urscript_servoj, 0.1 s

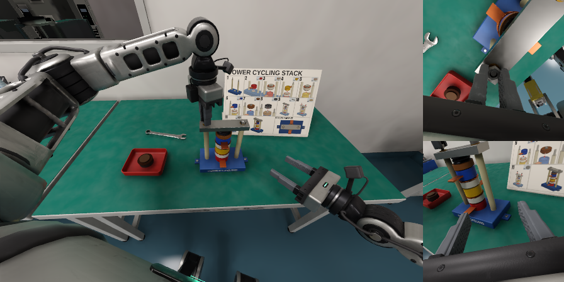R joints 46 69 -85 121 -107 -12 -16, 411 -108 130, 57 81 -17, 82 -57 0, 68. L joints 89 37 -77 99 91 -102 -163, 449 148 221, 0 0 -100, -70 -71 0, 16. Torso joints 416. Base. Head 17 46. Camera 117 24 490, 66 21 -72, 30 -95 0
servoj([0.7971, 1.1984, -1.4832, 2.1189, -1.8643, -0.2166, -0.2857]) # right
rq_move(97) # right
servoj([1.5550, 0.6538, -1.3515, 1.7322, 1.5930, -1.7759, -2.8435]) # left
rq_move(218) # left
set_torso([0.416])
set_base([0.000, 0.000, 0.0000])
set_head([0.3052, 0.8011])

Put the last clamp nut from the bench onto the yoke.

servoj([0.7965, 1.1982, -1.4827, 2.1189, -1.8633, -0.2163, -0.2869]) # right
servoj([1.5557, 0.6534, -1.3526, 1.7317, 1.5924, -1.7798, -2.8437]) # left
rq_move(183) # left
set_base([0.000, 0.000, 0.0001])
set_head([0.3026, 0.7982])
